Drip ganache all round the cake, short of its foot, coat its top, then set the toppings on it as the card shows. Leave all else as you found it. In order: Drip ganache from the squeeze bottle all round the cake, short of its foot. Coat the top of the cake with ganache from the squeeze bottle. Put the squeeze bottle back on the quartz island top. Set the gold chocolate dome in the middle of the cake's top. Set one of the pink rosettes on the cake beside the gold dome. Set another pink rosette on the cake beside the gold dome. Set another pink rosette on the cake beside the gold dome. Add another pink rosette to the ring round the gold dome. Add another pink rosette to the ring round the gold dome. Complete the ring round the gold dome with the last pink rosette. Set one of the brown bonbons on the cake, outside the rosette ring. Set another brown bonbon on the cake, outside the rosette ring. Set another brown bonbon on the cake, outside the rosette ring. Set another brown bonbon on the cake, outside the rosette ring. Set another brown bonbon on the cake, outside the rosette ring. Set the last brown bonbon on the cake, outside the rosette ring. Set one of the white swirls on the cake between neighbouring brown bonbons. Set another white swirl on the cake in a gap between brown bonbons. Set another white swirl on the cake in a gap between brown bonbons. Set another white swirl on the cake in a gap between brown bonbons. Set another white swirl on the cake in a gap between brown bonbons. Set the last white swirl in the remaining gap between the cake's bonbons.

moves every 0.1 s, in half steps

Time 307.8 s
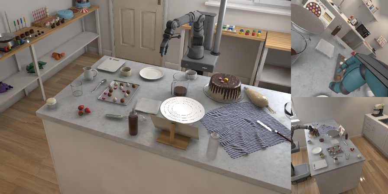C535 R533731719499600500441499419016t512519604i513560605m505536562e602688797

B488460514
B487456516
B486453517
B485450518
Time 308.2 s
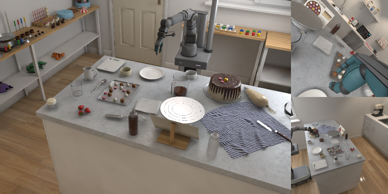C535 R523731726499600500445499417016t512519604i513560605m505536562e588688807

B485446519
B484443520
B483440521
B482438522
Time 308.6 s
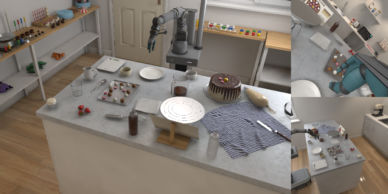C535 R510731735499600500450499414016t512519604i513560605m505536562e570688820

B482436523
R497500499 B481434524
B481431524
B480429525
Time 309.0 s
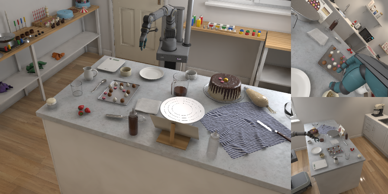C535 R494731745499600500456499410016t512519604i513560605m505536562e548688834

B480428525
B479428526
B479427526
B479426526
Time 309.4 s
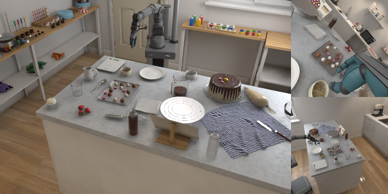C535 R475731755500600500463499407016t512519604i513560605m505536562e522688847

B480425526
B480425527
B479426527
B479427526
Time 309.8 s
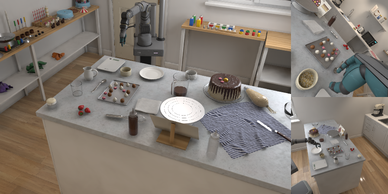C535 R455731762500600500470499405016t512519604i513560605m505536562e495688859

B479427525
B480428525
B480430525
B481432525
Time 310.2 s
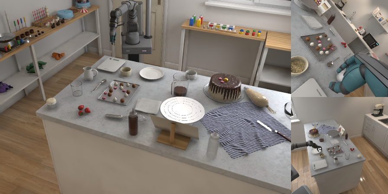C535 R435731769500600499477499403016t512519604i513560605m505536562e468688868

B481433524
B482435523
B482437522
B483440521
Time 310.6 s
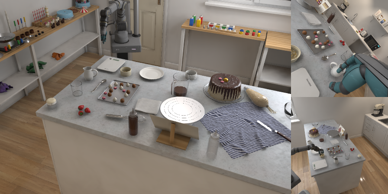C535 R417731773500600499484499401016t512519604i513560605m505536562e443688874

B484443520
B484446519
B485449518
B486452517
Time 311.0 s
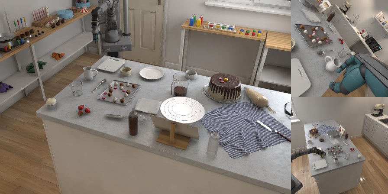C535 R401731776500600499490499401016t512519604i513560605m505536562e421688878

B487456516
B488459515
B490463513
B491467512
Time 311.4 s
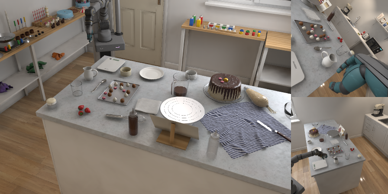C535 R389731777500600499494499400016t512519604i513560605m505536562e405688880

B492472510
B492476509
B494480507
B495484506
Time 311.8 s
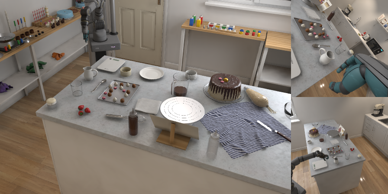C535 R382731778500600499497499400016t512519604i513560605m505536562e395688881

B497489504
B498493502
hold
hold
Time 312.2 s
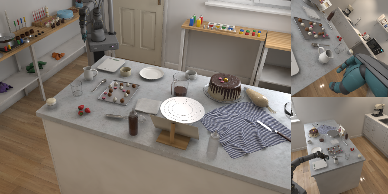C535 R380731778500600499498499400016t512519604i513560605m505536562e392688882

hold
hold
B501496503
B503490508
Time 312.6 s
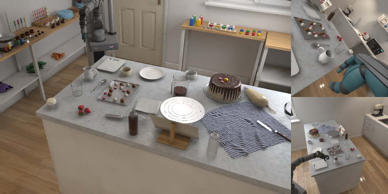C535 R380731778500600499498499400016t512519604i513560605m505536562e391688881

B506484513
B509478518
B511471523
B513465528
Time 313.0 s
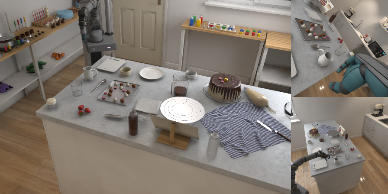C535 R380731773500600499503499400016t512519604i513560605m505536562e386688876

B515460532
B517456536
B519451540
B522447544
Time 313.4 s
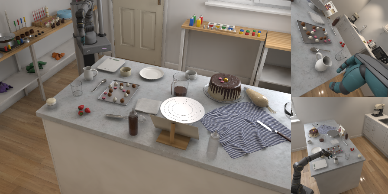C535 R380731762500600499514499401016t512519604i513560605m505536562e375688865

B523442548
B525439550
B526436552
B527435554
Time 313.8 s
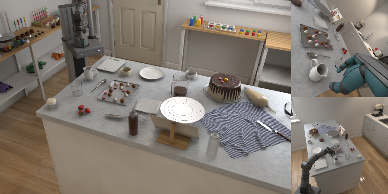C535 R382731746500600499528499404016t512519604i513560605m505536562e362688848

B527433556
B528432557
B529431557
B529431557
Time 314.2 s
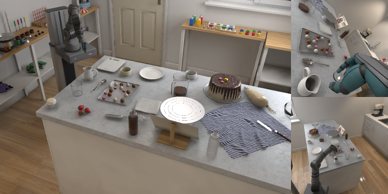C535 R388731730500600499544499410016t512519604i513560605m505536562e351688827

B528431556
B527433555
B527435554
B526437552
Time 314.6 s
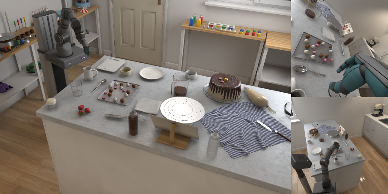C535 R395731714500600499558499418016t512519604i513560605m505536562e344688804

B524440549
B522444546
B521448543
B519452540
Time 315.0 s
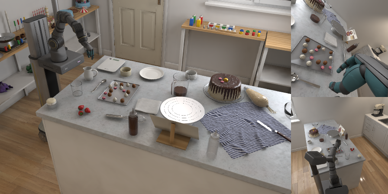C535 R404731702500600499568499427016t512519604i513560605m505536562e340688784

B517456536
B515461531
B513467527
B510474522
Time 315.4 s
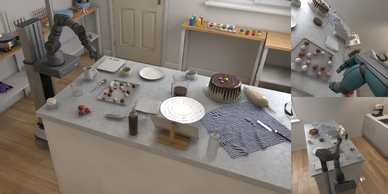C535 R411731694500600500575500434016t512519604i513560605m505536562e339688770

B507480517
B505486512
B503492507
hold
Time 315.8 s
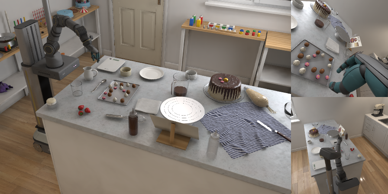C535 R414731692500600500578500437016t512519604i513560605m505536562e339688765

hold
hold
hold
hold
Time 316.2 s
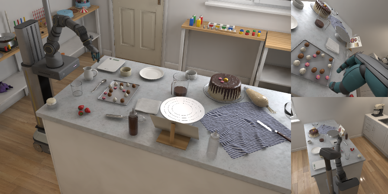C535 R414731692500600499578499437016t512519604i513560605m505536562e340688765

R518510501500502500500t500498500i500501500
R538524501500506500500
R564544502500512500500
R582562503500516500500
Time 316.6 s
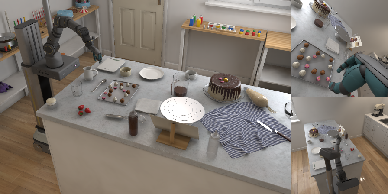C535 R418734692500600500576500435018t512518604i513561605m505537562e343690764

R589576504500522500500
R589588504500524500500
R582598503500528500500
R576606503500530500500
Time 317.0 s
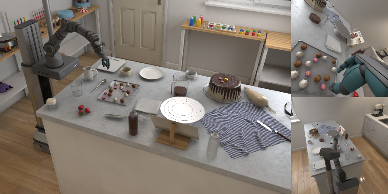C535 R432747693500600500567500426019t512518604i513561605m505537562e355699764

R567614503500530500500
R556618503499528498500
R542618501499526498500
R529614500499522498500
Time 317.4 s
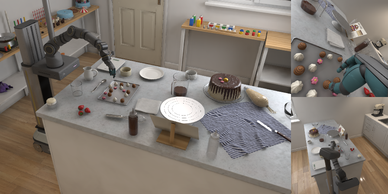C535 R442765694500600500555500416019t512518604i513561605m505537562e365711764

R518598501500516500500
R509578500500512500500
R504548498
hold
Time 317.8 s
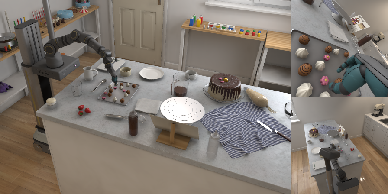C535 R444778694500600500548500412019t512518604i513561605m505537562e369718764

hold
hold
hold
R503524501
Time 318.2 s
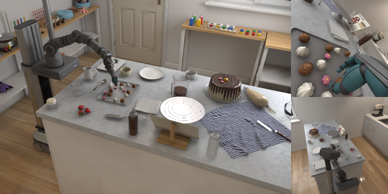C535 R444779694500600500548500412019t512518604i513561605m505537562e369718764

R503548503
R503556503
R503548501
R501528502
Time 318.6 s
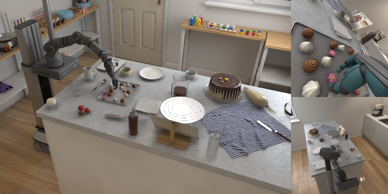C535 R445786694500600500548500412019t512518604i513561605m505537562e371721764

R500516500
hold
hold
hold
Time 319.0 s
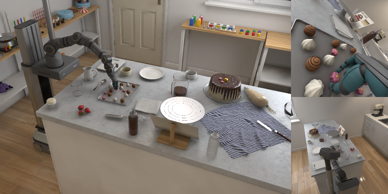C535 R445789694500600500548500412019t512518604i513561605m505537562e371722764

hold
Rt501505500i500495500
hold
Ri500495500
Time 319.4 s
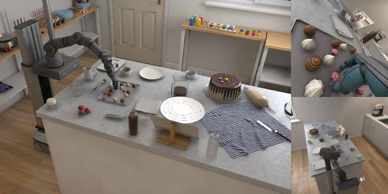C535 R445789694500600500548500412014t513521604i513558605m505537562e371722764

Rt500503500i500495500
Rt500503500i500495500
Rt499500500i500498499
Rt500504499i500495498m500500499
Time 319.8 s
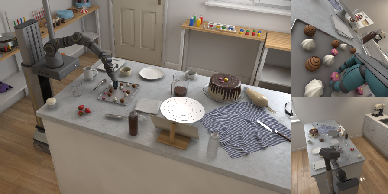C535 R445789694500600500548500412011t513522604i513555606m505537562e371722764

Rt501506499i501494498m500500497
Rt501507499i501494499
Rm500500497
Rm500500497
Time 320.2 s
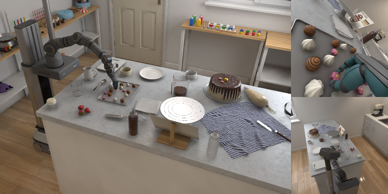C535 R445789694500600500548500412010t513523604i513555605m505537559e371722764

hold
Rm500500497
hold
hold
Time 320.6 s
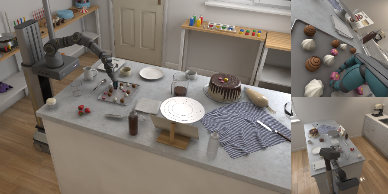C535 R445789694500600500548500412010t513523604i513555605m505537556e371722764

R499476498m500501498
R498452501
R499418507500498500500
R497394519500494500500
